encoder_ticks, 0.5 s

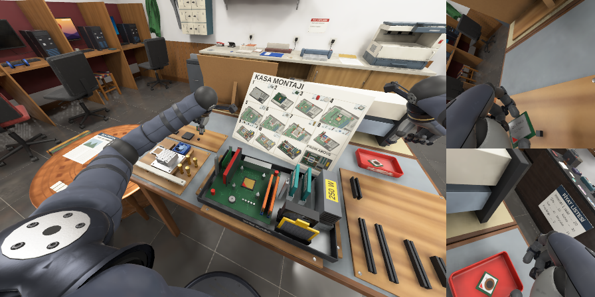R joints 98 24 -95 42 -119 84 -106, 751 -343 918, -1 1 -100, 56 -83 -1, 25, tips 17 19 106, 16 75 108, 6 44 74, -10 40 66, -21 39 60. L joints 60 47 -45 101 30 -111 54, 577 367 868, -13 22 -97, -83 -55 -1, 20, tips 17 -22 107, 17 -70 108, 7 -44 64, -10 -42 57, -22 -41 53. Torso joints 545. Base. Camera 130 36 1262, 66 32 -68, 44 -90 0
3167,2323,970,2527,693,3005,842,25,17,19,106,16,75,108,6,44,74,-10,40,66,-21,39,60,2731,2587,1533,3201,2388,787,2660,20,17,-22,107,17,-70,108,7,-44,64,-10,-42,57,-22,-41,53,545,0,0,2048

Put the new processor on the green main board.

3168,2325,970,2531,693,3006,844,25,17,19,106,16,75,108,6,44,74,-10,41,65,-21,39,60,2731,2588,1534,3203,2389,786,2661,5,16,-25,105,17,-65,106,7,-44,64,-11,-43,57,-21,-41,53,545,-114,0,2050
